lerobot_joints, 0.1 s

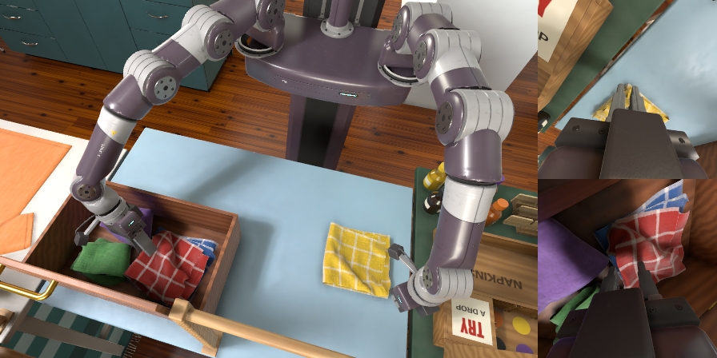R joints 27 92 -6 45 -144 -54 -37, 592 -343 848, 20 43 -88, 18 87 46, 36. L joints 13 75 0 65 -1 44 23, 549 298 869, -8 -1 -100, 58 -82 -4, 13. Torso joints 811. Base. Camera 810 39 1657, -53 -14 -84, -27 96 1
{"right_j1.pos": 27.2, "right_j2.pos": 92.3, "right_j3.pos": -5.6, "right_j4.pos": 45.4, "right_j5.pos": -144.5, "right_j6.pos": -54.4, "right_j7.pos": -36.7, "right_grip.pos": 38, "left_j1.pos": 12.5, "left_j2.pos": 75.3, "left_j3.pos": 0.3, "left_j4.pos": 64.6, "left_j5.pos": -0.6, "left_j6.pos": 44.0, "left_j7.pos": 23.2, "left_grip.pos": 13, "t1.pos": 810.6, "forward.pos": 0.0, "left.pos": 0.0, "turn_left.pos": 0.0}

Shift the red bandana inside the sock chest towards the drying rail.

{"right_j1.pos": 27.0, "right_j2.pos": 92.4, "right_j3.pos": -5.5, "right_j4.pos": 45.4, "right_j5.pos": -144.3, "right_j6.pos": -54.1, "right_j7.pos": -36.7, "right_grip.pos": 38, "left_j1.pos": 12.5, "left_j2.pos": 75.3, "left_j3.pos": 0.3, "left_j4.pos": 64.6, "left_j5.pos": -0.6, "left_j6.pos": 44.0, "left_j7.pos": 23.2, "left_grip.pos": 13, "t1.pos": 810.6, "forward.pos": 0.0, "left.pos": 0.1, "turn_left.pos": 0.0}
